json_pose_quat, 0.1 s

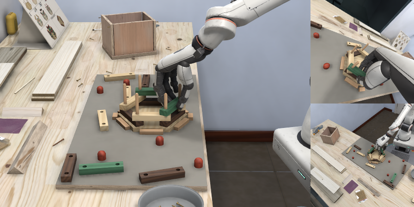R 499 -148 86, 0 0 -100, 77 -64 0, 21, tips 21 46 176, 30 88 178, 5 88 177, -17 86 173, -39 87 155. Base. Camera 829 1246 736, -18 -89 -42, -98 20 -1
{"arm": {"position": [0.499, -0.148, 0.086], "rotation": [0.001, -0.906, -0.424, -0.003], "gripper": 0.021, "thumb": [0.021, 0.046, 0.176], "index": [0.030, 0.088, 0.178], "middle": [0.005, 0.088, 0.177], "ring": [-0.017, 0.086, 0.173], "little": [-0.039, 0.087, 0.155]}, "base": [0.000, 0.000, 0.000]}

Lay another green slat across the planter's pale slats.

{"arm": {"position": [0.498, -0.148, 0.085], "rotation": [0.002, -0.906, -0.424, -0.002], "gripper": 0.007, "thumb": [0.022, 0.046, 0.176], "index": [0.030, 0.087, 0.178], "middle": [0.006, 0.086, 0.176], "ring": [-0.017, 0.085, 0.173]}}
